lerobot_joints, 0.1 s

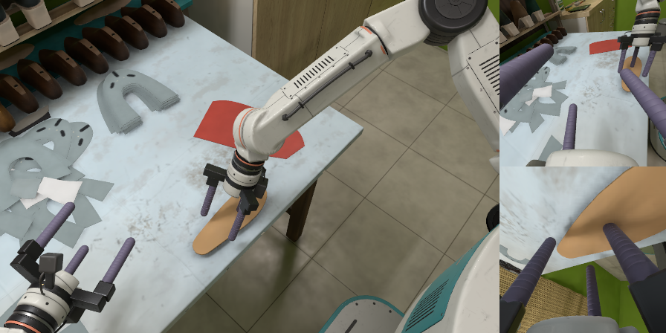R joints 121 19 54 104 -39 -44 71, 542 86 781, 0 43 -90, 0 -90 -43, 84. L joints 156 36 -18 104 82 -77 70, 622 322 951, 46 -85 -25, -88 -48 2, 116. Torso joints 557. Camera 230 369 1600, 37 -43 -82, -74 -68 2
{"right_j1.pos": 120.7, "right_j2.pos": 18.7, "right_j3.pos": 53.6, "right_j4.pos": 104.3, "right_j5.pos": -39.3, "right_j6.pos": -43.9, "right_j7.pos": 71.5, "right_grip.pos": 72, "left_j1.pos": 156.5, "left_j2.pos": 36.3, "left_j3.pos": -17.7, "left_j4.pos": 103.5, "left_j5.pos": 81.8, "left_j6.pos": -77.3, "left_j7.pos": 69.6, "left_grip.pos": 100, "t1.pos": 556.6}

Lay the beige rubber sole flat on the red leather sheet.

{"right_j1.pos": 125.5, "right_j2.pos": 19.3, "right_j3.pos": 52.0, "right_j4.pos": 105.8, "right_j5.pos": -37.5, "right_j6.pos": -43.1, "right_j7.pos": 76.4, "right_grip.pos": 47, "left_j1.pos": 156.6, "left_j2.pos": 36.4, "left_j3.pos": -17.8, "left_j4.pos": 103.6, "left_j5.pos": 81.8, "left_j6.pos": -77.4, "left_j7.pos": 69.6, "left_grip.pos": 100, "t1.pos": 556.8}
